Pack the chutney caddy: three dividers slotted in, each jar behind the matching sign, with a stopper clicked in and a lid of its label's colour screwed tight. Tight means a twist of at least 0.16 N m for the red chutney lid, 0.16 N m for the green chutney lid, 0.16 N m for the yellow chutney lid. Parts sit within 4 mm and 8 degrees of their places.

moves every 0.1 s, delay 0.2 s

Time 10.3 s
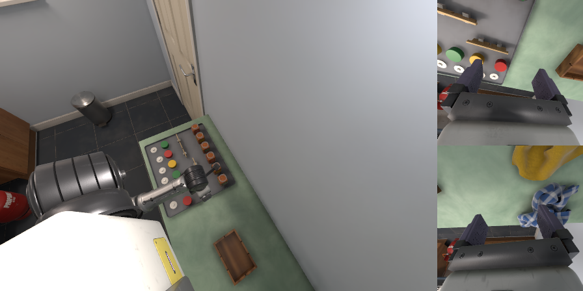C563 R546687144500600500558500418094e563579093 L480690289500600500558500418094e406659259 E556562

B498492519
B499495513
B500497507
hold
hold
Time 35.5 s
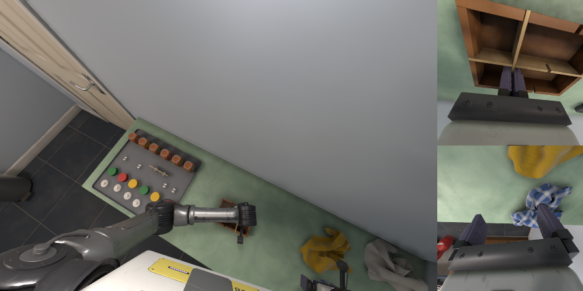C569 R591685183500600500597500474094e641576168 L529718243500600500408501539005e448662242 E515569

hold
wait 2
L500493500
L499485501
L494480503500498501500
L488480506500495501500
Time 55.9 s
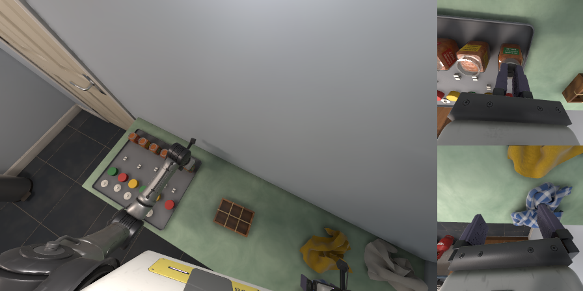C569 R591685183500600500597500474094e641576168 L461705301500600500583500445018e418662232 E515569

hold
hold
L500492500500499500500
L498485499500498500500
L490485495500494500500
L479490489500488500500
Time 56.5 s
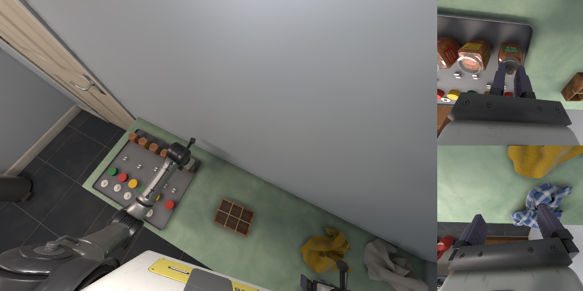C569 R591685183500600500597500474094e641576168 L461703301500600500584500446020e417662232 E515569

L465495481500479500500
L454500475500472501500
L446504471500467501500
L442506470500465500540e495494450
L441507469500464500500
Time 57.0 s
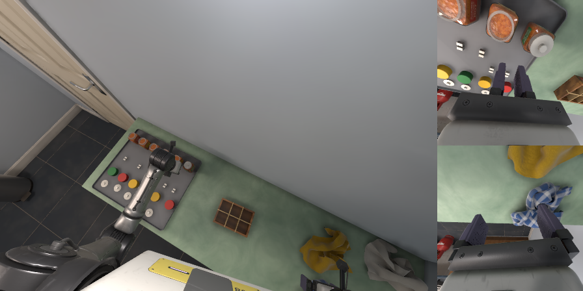C569 R591686183500600500597500474094e641576168 L444699292500600500598500479020e412661220 E515569

L442508469500465500500
L445508471500467500500
L450508474500469501500
L461511480500476501500
L475514487500485500500
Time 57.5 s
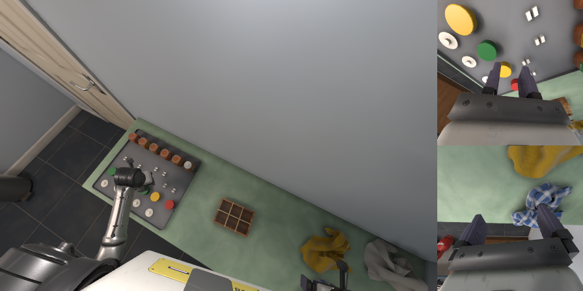C569 R591685183500600500597500474094e641576168 L413703276500600500591500542039e411657196 E515569

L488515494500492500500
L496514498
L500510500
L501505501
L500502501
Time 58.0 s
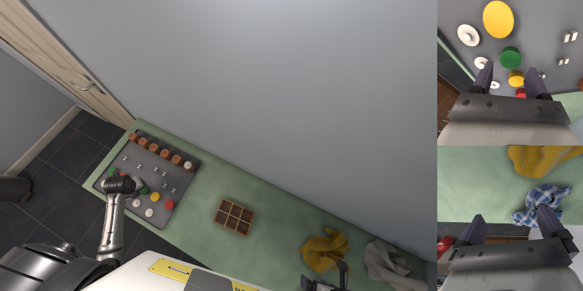C569 R591685183500600500597500474094e641576168 L403710271500600500580500560060e414656190 E515569

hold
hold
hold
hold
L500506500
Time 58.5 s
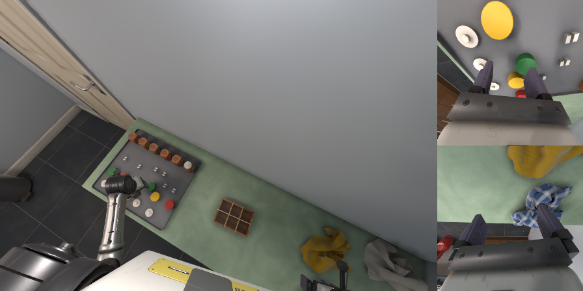C569 R591685183500600500597500474094e641576168 L403711271500600500580500560060e414656190 E515569

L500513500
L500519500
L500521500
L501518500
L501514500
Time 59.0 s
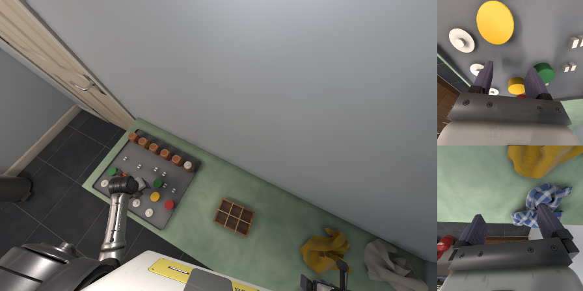C569 R591685183500600500597500474094e641576168 L403717271500600500580500560060e415656191 E515569

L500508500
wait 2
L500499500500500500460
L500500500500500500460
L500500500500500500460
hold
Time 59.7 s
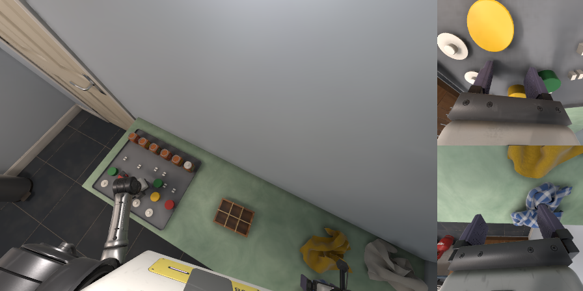C569 R591685183500600500597500474094e641576168 L403722271500600500580500560060e416657192 E515569

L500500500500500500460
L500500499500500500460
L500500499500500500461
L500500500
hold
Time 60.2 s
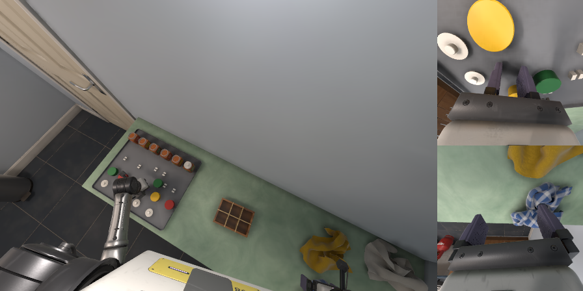C569 R591685183500600500597500474094e641576168 L403722271500600500580500560026e416657192 E515569

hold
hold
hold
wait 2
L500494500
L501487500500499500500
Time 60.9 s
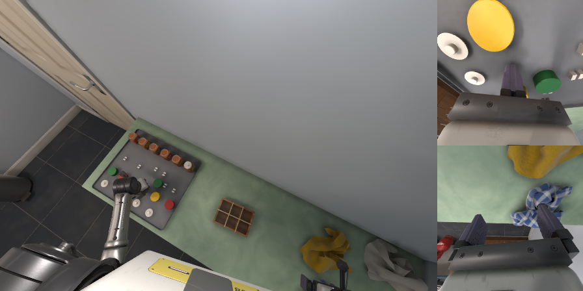C569 R591685183500600500597500474094e641576168 L403722271500600500580500560000e416657192 E515569

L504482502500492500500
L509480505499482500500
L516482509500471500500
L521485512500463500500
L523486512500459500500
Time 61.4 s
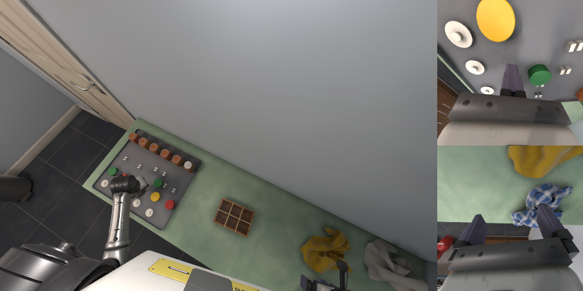C569 R591685183500600500597500474094e641576168 L405715272500600500572500570000e419658192 E515569

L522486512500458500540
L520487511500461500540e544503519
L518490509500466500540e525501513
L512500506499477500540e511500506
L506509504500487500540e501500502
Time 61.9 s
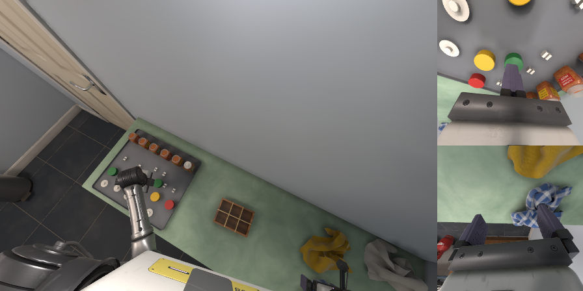C569 R591685183500600500597500474094e641576168 L417706279500600500500500600000e446662202 E515569

L503512502500494500540e494500498
L500511500500498500540e491500497
L499507500500500500532e494500498
L500503500e497500499
hold
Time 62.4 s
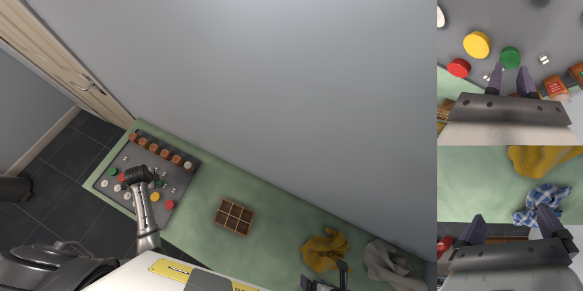C569 R591686183500600500597500474094e641577168 L420710280500600500481500598034e445662202 E515569

hold
hold
L500506500
L500513500
L501519500
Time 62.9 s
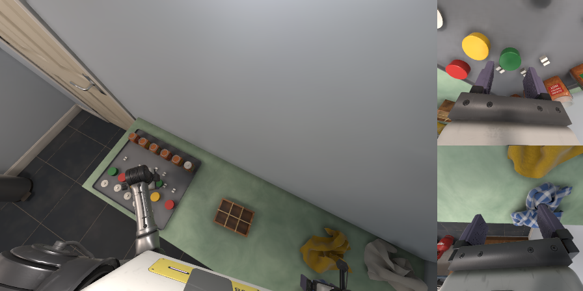C569 R591686183500600500597500474094e641577168 L420711280500600500482500598057e444662202 E515569

L501520500
L500518500
L500514500
L500507500
hold
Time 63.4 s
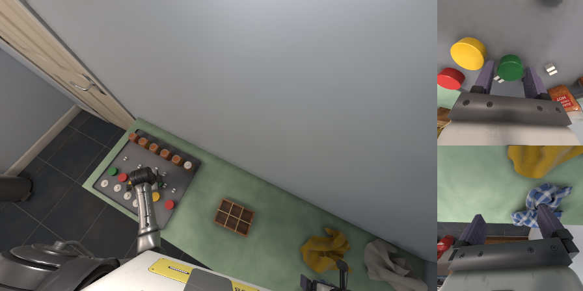C569 R591686183500600500597500474094e641577168 L420720280500600500482500598057e444662203 E515569

hold
L500500500500500500460
L500500500500500500460
L500500500500500500460
L500500500500500500460
L500500500500500500490
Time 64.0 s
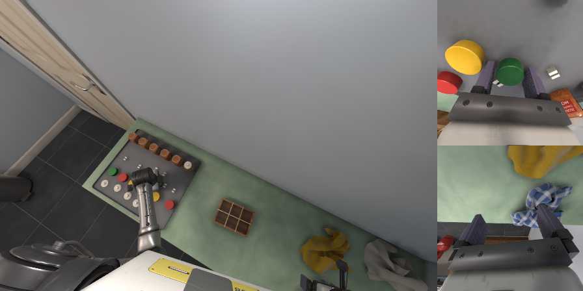C569 R591686183500600500597500474094e641577168 L420722280500600500482500598051e444662203 E515569

L500500500500500500490
L500500500500500500490
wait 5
L500493500
L502484501
L512474506500498500500
L524468513500497500500e506501504
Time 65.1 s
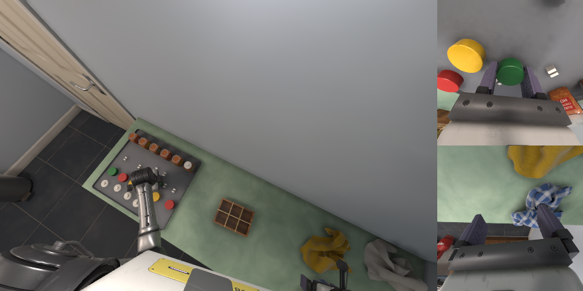C569 R591686183500600500597500474094e641577168 L420720280500600500482500598046e444662203 E515569

L538465520500496500500e506502510
L545465524500494501500e505503517
L551465527500494500500e508502523
L551466527500494499500e509502527
L547468524500494499500e515500528
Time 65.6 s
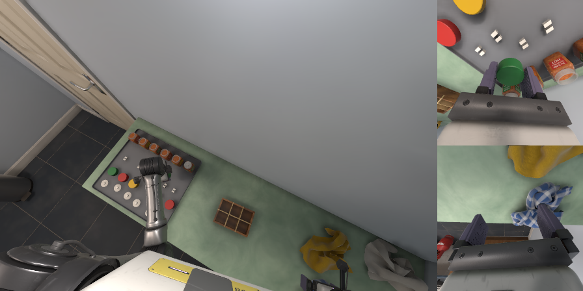C569 R591685183500600500597500474094e641576168 L438702289499600500474499597046e448663207 E515569

L541473521500495500500e510500527
L531484516500496500500e506500521
L519496510
L509507504
L504512502
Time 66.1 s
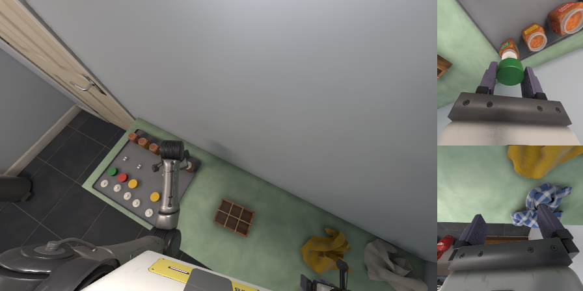C569 R591686183500600500597500474094e641577168 L459689300499600500465500594046e453663221 E515569

L500510500
L499505500
hold
L500501500
hold
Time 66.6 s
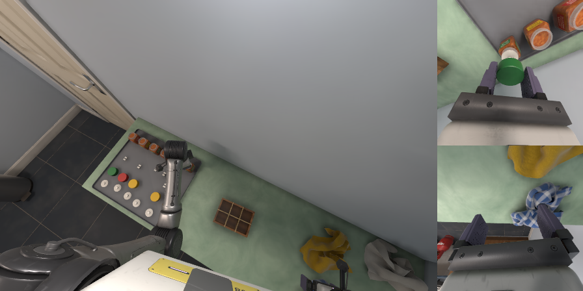C569 R591685183500600500597500474094e641576168 L461693301500600500465500594046e455663221 E515569

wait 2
L500505500
L500511500
L501517500
L501520500
L500519500
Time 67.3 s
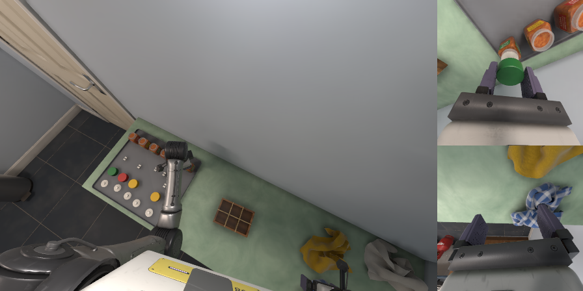C569 R591685183500600500597500474094e641576168 L461695301500600500465500594046e454663221 E515569

L500515500
L500510500
L500507500
hold
hold
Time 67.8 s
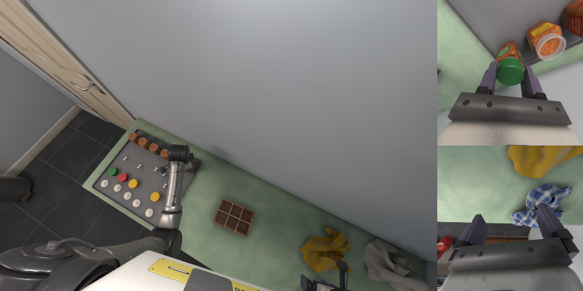C569 R591685183500600500597500474094e641576168 L461704301500600500465500594046e454663220 E515569

L500501500500501500500
L500502500500510500500
L500503500500522500500
L500504500500533500500
L500504500500541500500
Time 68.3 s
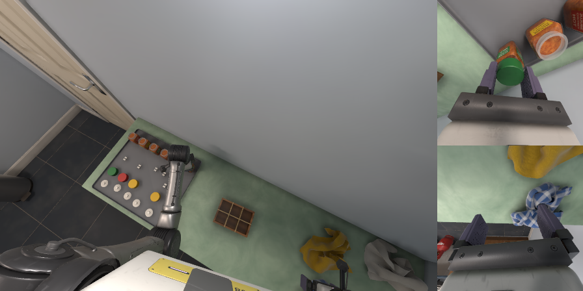C569 R591685183500600500597500474094e641576168 L461705301500600500475500597046e453663220 E515569

L500504500500544500500
L500504500500545500500
L500504500500545500500
L500504500500545500500
L500503500500545500500
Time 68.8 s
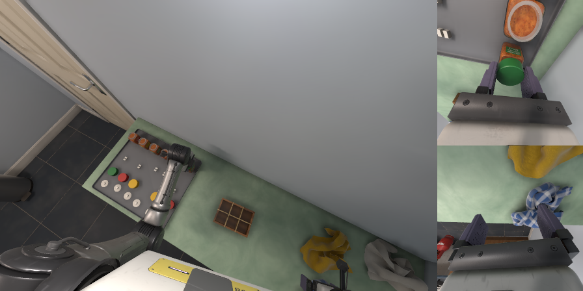C569 R591686183500600500597500474094e641577168 L461705301500600500549500587046e437665224 E515569

L500503500500545500500
L500504499500545500500
L500504499500545500500
L501504499500545500500
L501504499500545500500
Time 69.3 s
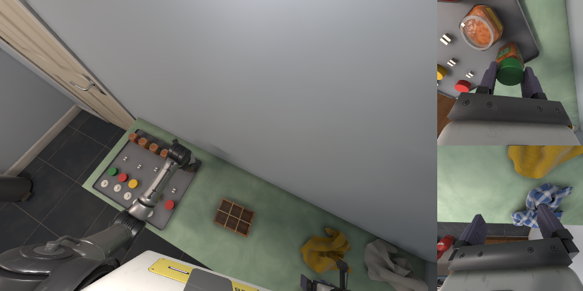C569 R591686183500600500597500474094e641576168 L461705301500600500597500522046e419663231 E515569

L501504499500545500500
L501504499500546500500
L501504499500546500500
L501505499500545500500
L501505499500545500500
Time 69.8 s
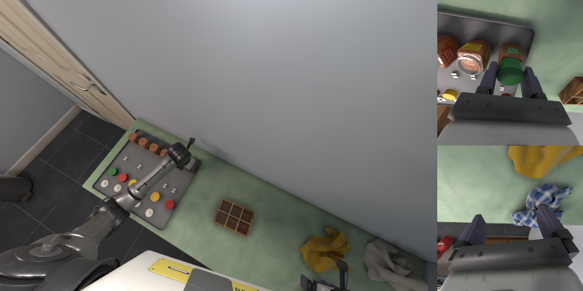C569 R591686183500600500597500474094e641576168 L461705302500600500577500436046e403655244 E515569

L501504498500545500500
L501504498500545500500
L501505498500545500500
L500505498500545500500
L500505498500545500500
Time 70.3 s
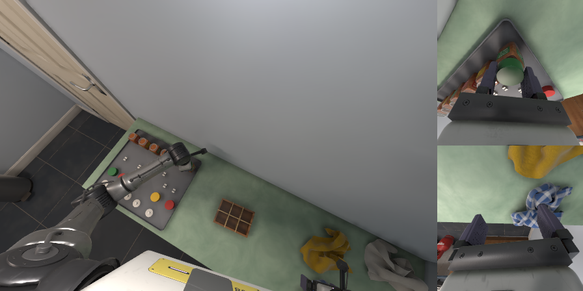C569 R591686183500600500597500474094e641576168 L461705302500600500512500401046e396649253 E515569

L500504498500545501500
L500505497500545501500
L500505497500545500500
L500505497500546500500
L500505497500546501500
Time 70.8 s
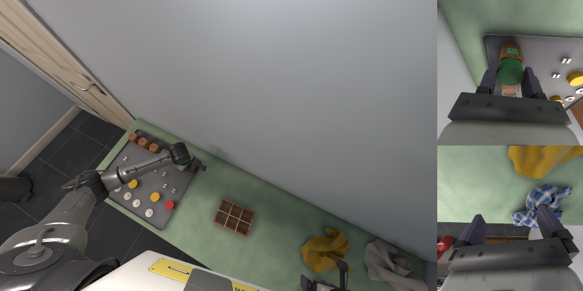C569 R591686184500600500597500474094e641576168 L461705302500600500435500424046e391642263 E515569

L500505497500545501500
L500505497499545500500
L499505497499545500500
L499505497500545500500
L499505497500545500500
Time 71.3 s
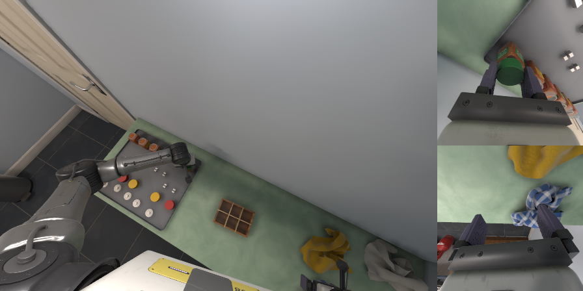C569 R591686183500600500597500474094e641577168 L461705302500600500400500497046e389635272 E515569

L499505497500539501500
L499505497500530501500
L498505497500519500500
hold
hold
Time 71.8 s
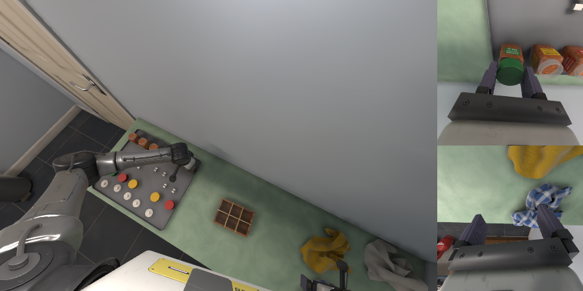C569 R591686183500600500597500474094e641577168 L462705302500600500421500561046e389630278 E515569

L499504499499500501510
L499503500499500501511
hold
hold
L501500500
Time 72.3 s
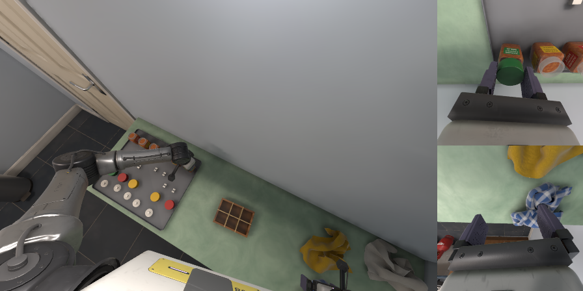C569 R591685183500600500597500474094e641576168 L461706302500600500422500563055e389629278 E515569

L501499500500499500500
L501500500500490500500
L500500500500479500500
L500500500500466500500
L500500500500456500500
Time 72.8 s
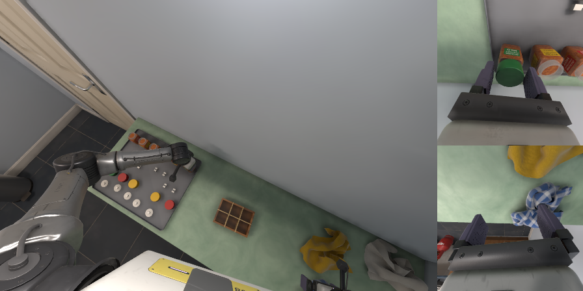C569 R591685183500600500597500474094e641576168 L462706302500600500414500551057e389630277 E515569

L500500500500452500500
L500500500500451500500
L500501500500451500500
L500501500500451501500
L500500499500451501500e505515482
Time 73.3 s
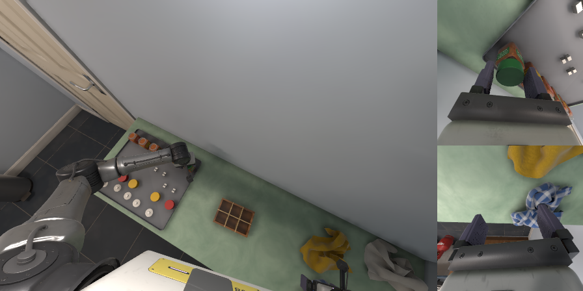C569 R591685183500600500597500474094e641576168 L461706302500600500403500474057e390635272 E515569

L500500500501451500500
L500501499500451500500
L500500500500451500500
L500500501500451500500
L501500500500451500500
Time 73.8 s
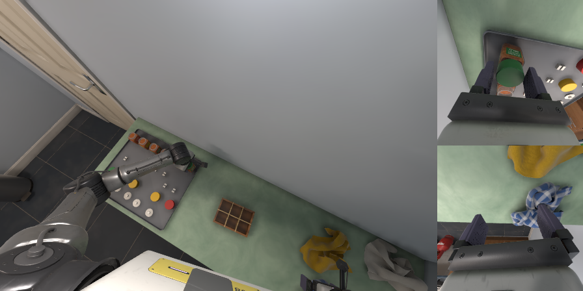C569 R591686183500600500597500474094e641577168 L461706302500600500462500407057e392643263 E515569

L500500500500452501500
L500500500500452500500
L500501500500451500500
L500501499500451500500
L501500500500451501500e521517476
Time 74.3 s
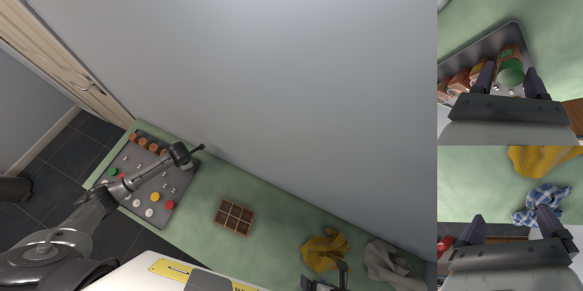C569 R591686183500600500597500474094e641577168 L461706302500600500551500414057e397650253 E515569

L500500500500453501500
L500500500500461500500
L500500500501472500500
L500500500501485500500
hold
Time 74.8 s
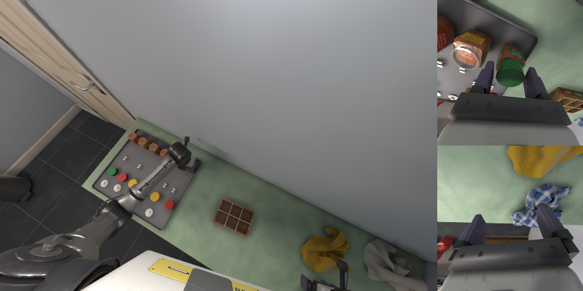C569 R591685183500600500597500474094e641576168 L461706302500600500598500483057e409658240 E515569

hold
L500500501500501500460
L500500500500501500460
L500500500500500500460
hold
L500500500500500500460
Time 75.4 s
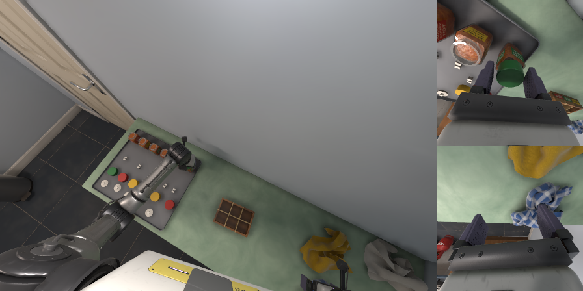C569 R591685183500600500597500474094e641576168 L461706302500600500599500486057e409659239 E515569

L500500500500500500490
L500500500500500500490
L500500500500500500490
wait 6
L500502500500506500500
L500504500500516500500
L500507500500528500500
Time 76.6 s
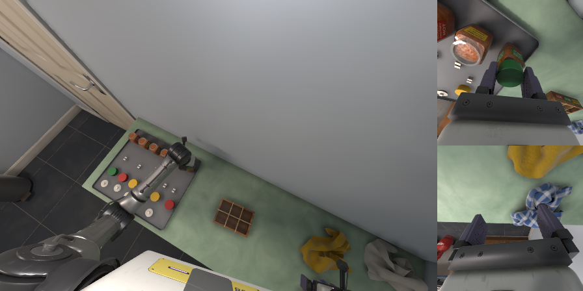C569 R591685183500600500597500474094e641576168 L461706302500600500599500486046e409659239 E515569

L500510500500538500500
L500512500500543500500
L500513500500545501500
L500513499500545501500
L500512499500545500500
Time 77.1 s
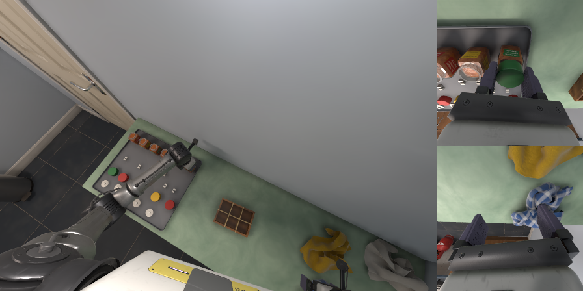C569 R590686183500600500597500474094e641577168 L462707302500600500566500425047e400653249 E515569

L499512499500546500500
L499513499500546501500
L499513500500545501500
L499513500500545500500
L499513500501545500500
